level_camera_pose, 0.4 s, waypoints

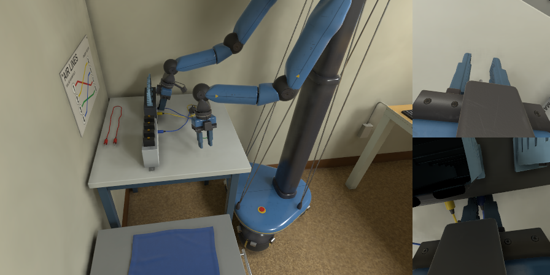R -209 697 1137, -27 96 -5, -17 0 99, 14. L 20 693 840, 9 97 -24, -92 -1 -39, 33. Base. Camera 745, 2 62 79, 100 -3 0
R448674534473596495483500599014 L505673460509597476408499461033 B500500500

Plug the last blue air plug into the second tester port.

R446674534471596495483500599000 L504674460510597476408500461033
